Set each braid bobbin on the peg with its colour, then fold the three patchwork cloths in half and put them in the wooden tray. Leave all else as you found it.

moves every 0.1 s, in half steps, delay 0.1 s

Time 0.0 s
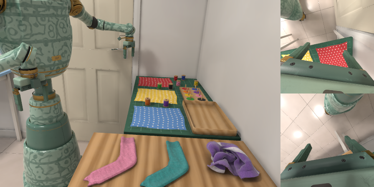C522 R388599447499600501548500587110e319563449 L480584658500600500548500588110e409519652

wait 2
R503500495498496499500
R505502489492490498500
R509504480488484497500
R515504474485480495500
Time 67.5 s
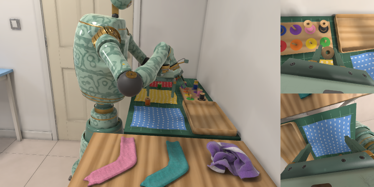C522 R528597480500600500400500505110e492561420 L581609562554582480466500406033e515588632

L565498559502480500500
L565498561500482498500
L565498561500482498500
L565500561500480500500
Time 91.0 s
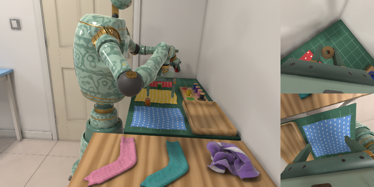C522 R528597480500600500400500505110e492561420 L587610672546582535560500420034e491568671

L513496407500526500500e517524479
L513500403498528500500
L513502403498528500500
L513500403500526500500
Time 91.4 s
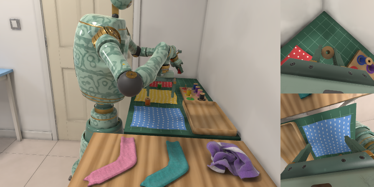C522 R528597480500600500400500505110e492561420 L590609653551582525545500410034e494572668

L513500403500526500500
L511500402500528500500
L511500404500528500500
L511500404498526500500e528524461
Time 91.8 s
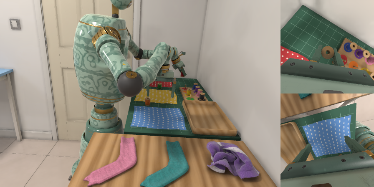C522 R528597480500600500400500505110e492561420 L592609633555582515526501403034e500576662

L511504404498526500500
L510512420500520500500
L507520440500512500500
L504524462
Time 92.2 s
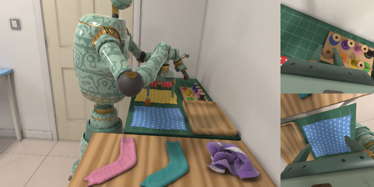C522 R528597480500600500400500505110e493561420 L595611614557582506510500401034e506581654

L501522478498502500500
L499514490
hold
hold
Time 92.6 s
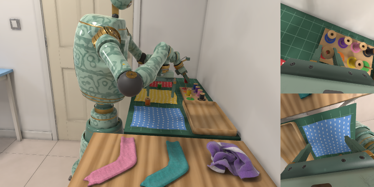C522 R528597480500600500400500505110e492561420 L595615610557582505509500400034e507583650

hold
L500502500
L500506500
L498510500
L498510500
L498512500
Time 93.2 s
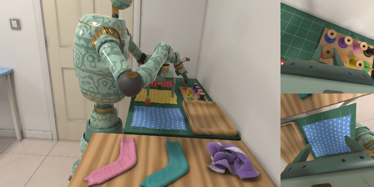C522 R528597480500600500400500505110e492561420 L595616610557582505509499400034e506583650

L498512500
L498510500
L500510500
L500510500
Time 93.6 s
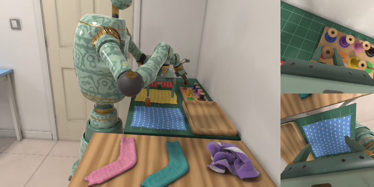C522 R528597480500600500400500505110e492561420 L595619610557582505509500400034e506584650

L498510500
L498512500
L500512502
L500510500
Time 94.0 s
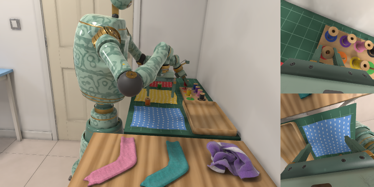C522 R528597480500600500400500505110e492561420 L595621610557582505509500400034e505585650

L500510500
L498510500
L498510500
L500510500
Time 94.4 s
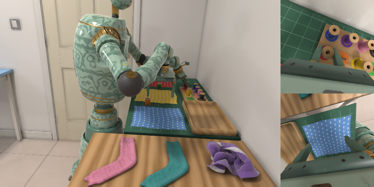C522 R528597480500600500400500505110e492561420 L595624610557582505509500400034e505585650

L500512500
L500512500
L498508500
hold
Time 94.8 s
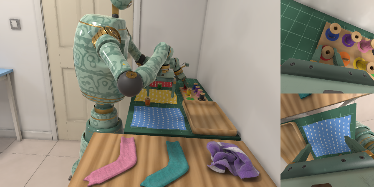C522 R528597480500600500400500505110e492561420 L595627610557582505509500400034e504586649

hold
hold
L500500500500500500511
hold
hold
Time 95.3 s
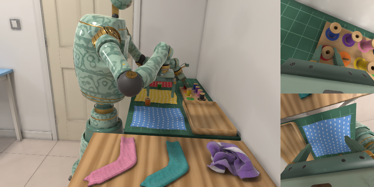C522 R528597480500600500400500505110e492561420 L595627610557582505509500400036e504586649

hold
hold
hold
L496490500
L492478500
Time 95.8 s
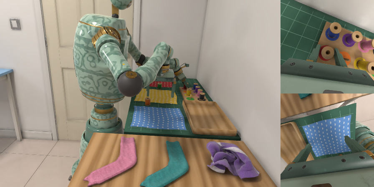C522 R528597480500600500400500505110e492561420 L595627610557582505509500400045e504586649

L488462499
L484448499e498492508
L476442501500502500500
L468444500500506500500
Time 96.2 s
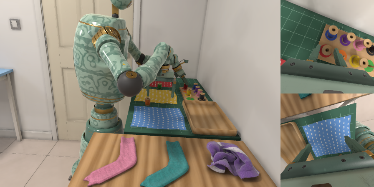C522 R528597480500600500400500505110e492561420 L592618610557582505509500400045e504584651

L454462502500514500500
L442482503500524502511
L434496505500530502500
L432500505500530500500
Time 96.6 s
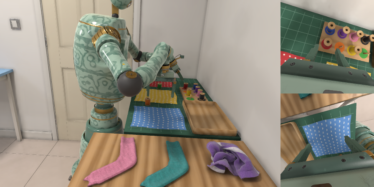C522 R528597480500600500400500505110e492561420 L582611610557582498496500400056e499580658

L432502505500530500500e443466553
L432502505500530500500
L432504505500532502500
L430504507500530502500
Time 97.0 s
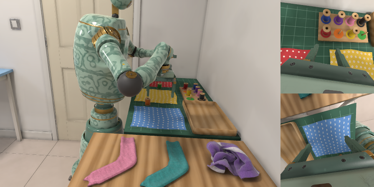C522 R528597480500600500400500505110e492561420 L568612612556582485475500403056e488573670

L430508507500526500500
L430512507500520500500
L434518507
L444518507500504500500
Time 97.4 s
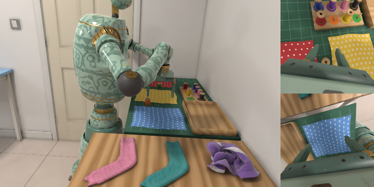C522 R528597480500600500400500505110e492561420 L553614613553582477459500409056e478559679

L458516506
L472512505
L486506501
hold
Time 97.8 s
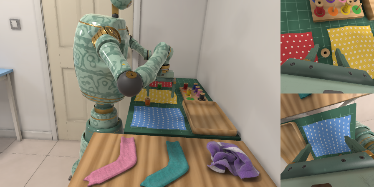C522 R528597480500600500400500505110e492561420 L545617614553582476458501409056e475550682

hold
hold
L500508502e494512498
L502518502500500502500
L502530502
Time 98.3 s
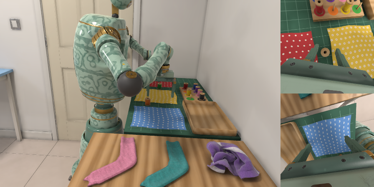C522 R528597480500600500400500505110e492561420 L545618614552582476458500409056e474551682

L504538502
L502544500
L502544500
L500536500
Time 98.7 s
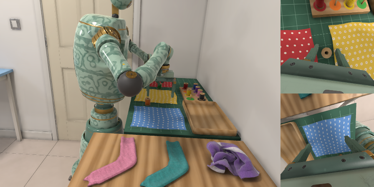C522 R528597480500600500400500505110e492561420 L546625614552582476458500409056e472558680

L500524500
L498510500
hold
hold
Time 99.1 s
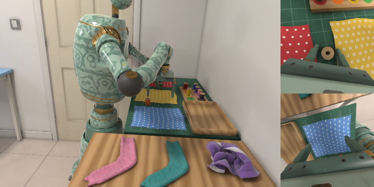C522 R528597480500600500400500505110e492561420 L546631614552582476458500409056e471562678

hold
L500500500498500500497
hold
L500500500500500500497
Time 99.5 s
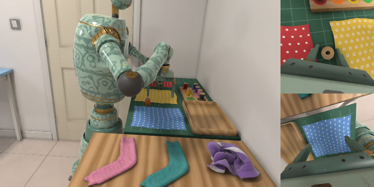C522 R528597480500600500400500505110e492561420 L546631614552582476458499409053e471562678

hold
L498498500500500500497
hold
L500498500500500500497
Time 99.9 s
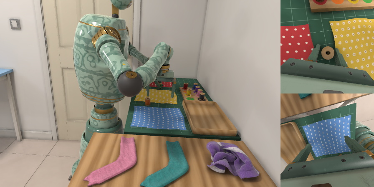C522 R528597480500600500400500505110e492561420 L546631614552582476458499409047e471562679

L500500500
L500500500500500500497
hold
L500500500500500500497
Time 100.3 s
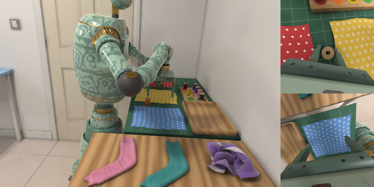C522 R528597480500600500400500505110e492561420 L546631614552582476458499409041e471562679

hold
L498498500500500500497
L498498500
L500500500500500500497
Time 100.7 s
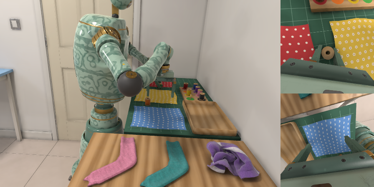C522 R528597480500600500400500505110e492561420 L546631614552582476458499409035e471562679

L500500500
L500500500500500500497
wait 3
L500488500
L500474500
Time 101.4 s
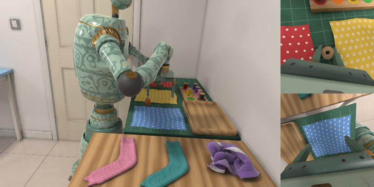C522 R528597480500600500400500505110e492561420 L546631614552582476458499409033e471562679

L500456500500500500497
L498440500
L500424498
L504420494
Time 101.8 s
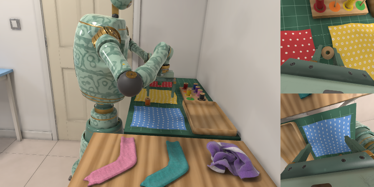C522 R528597480500600500400500505110e492561420 L546620614552582476458499409033e473555681

L519438479500498500500
L534464460500496500500
L549484442500494500500
L557494433500494498500
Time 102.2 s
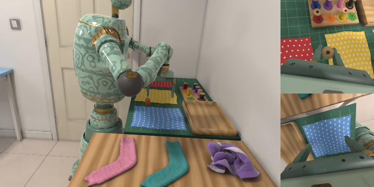C522 R528597480500600500400500505110e492561420 L551609609552582477460499408033e477556680

L560498427500494498500
L560500427502494498500e570590413
L558500427502492500500
L558500429500492500500
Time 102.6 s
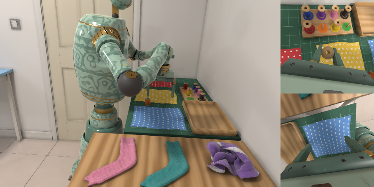C522 R528597480500600500400500505110e492561420 L563609593553582479464500407033e491579665

L558500429500492498500
L560500431500494498500
L560500429500494498500
L558500431498492500500
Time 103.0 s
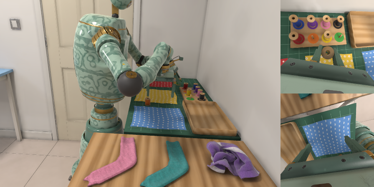C522 R528597480500600500400500505110e492561420 L576609578554582482469500405033e505587646

L558502431498492500500e546510416
L555504435500492498500
L547512444
L536520458
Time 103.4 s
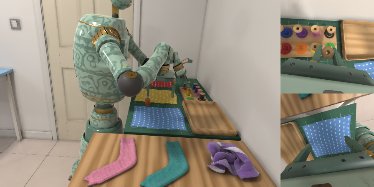C522 R528597480500600500400500505110e492561420 L588610563555582485474500404033e516589629

L521526475
L513524489
L506516496
hold
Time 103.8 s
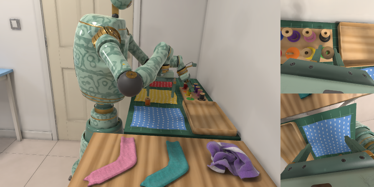C522 R528597480500600500400500505110e492561420 L592615558555582485474501403033e519588622

hold
hold
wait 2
L498504500500498500500
L498508500
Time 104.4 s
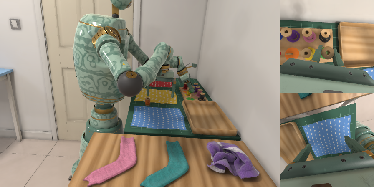C522 R528597480500600500400500505110e492561420 L593615558556582485474500403033e519589622

L498510500
L500510500
L500512500
L500512500
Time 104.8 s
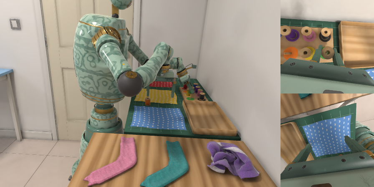C522 R528597480500600500400500505110e492561420 L592617558556582486475501403033e518589622

L498512502
L498510502
L500510500
L500510500
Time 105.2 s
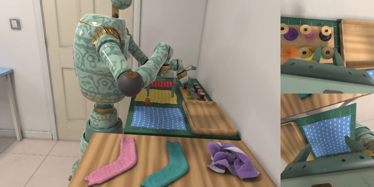C522 R528597480500600500400500505110e492561420 L592620558556582486475500403033e518590622

L498512500
L498512500
L500510500
L500510500
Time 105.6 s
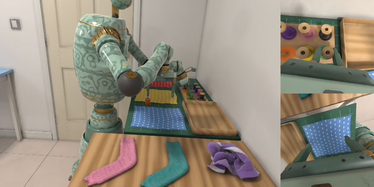C522 R528597480500600500400500505110e492561420 L592623558556582486475500403033e517590622

L500510500
L498510500
L498510500
L498510500
